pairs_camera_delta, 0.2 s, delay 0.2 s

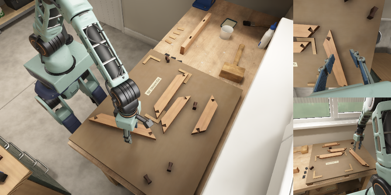R -61 142 811, 0 55 83, -30 79 -53, 61. Base. Camera 864, 0 -56 -83

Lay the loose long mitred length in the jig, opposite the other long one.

position x=-33 y=-39 z=+21 rotation rx=-0.1 ry=-0.4 rz=+0.2 | base forward=+0 left=+0 turn_left=+0.0
